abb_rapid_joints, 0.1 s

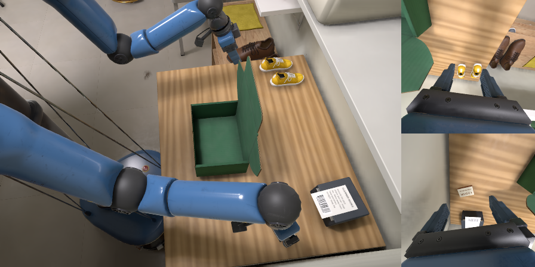R joints 12 29 82 3 -100 -35, 629 -320 180, 19 1 -98, -40 92 -7, 94. L joints 7 13 103 1 -93 -3, 586 274 182, 40 3 -92, -7 100 0, 60. Torso joints 817. Base. Camera 460 -423 868, -2 48 -88, 100 -4 -4
T_ROB_R: MoveAbsJ [11.9,28.7,82.1,2.9,-100.0,-35.0], vmax, fine, tool0;
T_ROB_R: g_MoveTo 93.7;
T_ROB_L: MoveAbsJ [7.0,13.4,103.4,1.0,-93.2,-2.8], vmax, fine, tool0;
T_ROB_L: g_MoveTo 60.1;
Set_torso [817.2];
Set_base [0.0,0.0,0.0];

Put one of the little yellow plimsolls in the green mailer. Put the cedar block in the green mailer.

T_ROB_R: MoveAbsJ [11.1,36.5,69.6,2.6,-94.5,-37.0], vmax, fine, tool0;
T_ROB_R: g_MoveTo 94.0;
T_ROB_L: MoveAbsJ [6.7,17.9,97.1,1.2,-89.3,-2.4], vmax, fine, tool0;
T_ROB_L: g_MoveTo 61.6;
Set_base [-0.1,0.0,0.0];
